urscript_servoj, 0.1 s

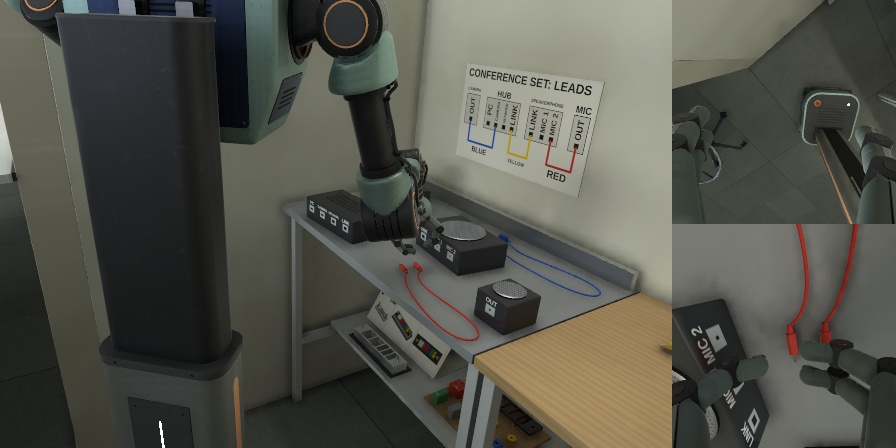R joints 3 13 93 1 -89 -112, 461 -365 60, 11 -22 -97, -37 90 -25, 24, tips 0 -21 130, 12 20 130, -12 20 130. L joints -32 124 123 99 -45 130, 388 383 275, 0 0 -100, 0 -100 0, 126, tips 0 75 145, 12 -74 147, -12 -74 147. Torso joints 896. Base. Camera -711 -374 608, 90 17 -39, 20 -98 3
servoj([0.0482, 0.2312, 1.6238, 0.0095, -1.5552, -1.9572]) # right
rq_move(206) # right
set_thumb([0.000, -0.021, 0.130]) # right
set_index([0.012, 0.020, 0.130]) # right
set_middle([-0.012, 0.020, 0.130]) # right
servoj([-0.5653, 2.1648, 2.1457, 1.7206, -0.7856, 2.2609]) # left
rq_move(0) # left
set_thumb([0.000, 0.075, 0.145]) # left
set_index([0.012, -0.074, 0.147]) # left
set_middle([-0.012, -0.074, 0.147]) # left
set_torso([0.896])
set_base([0.000, 0.000, 0.0000])

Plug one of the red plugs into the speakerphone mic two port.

servoj([0.0498, 0.2041, 1.5884, -0.0319, -1.5327, -1.9710]) # right
rq_move(205) # right
set_thumb([0.000, -0.022, 0.130]) # right
set_index([0.012, 0.021, 0.130]) # right
set_middle([-0.012, 0.021, 0.130]) # right
servoj([-0.5661, 2.1671, 2.1458, 1.7221, -0.7837, 2.2610]) # left
set_base([0.000, 0.000, 0.0001])
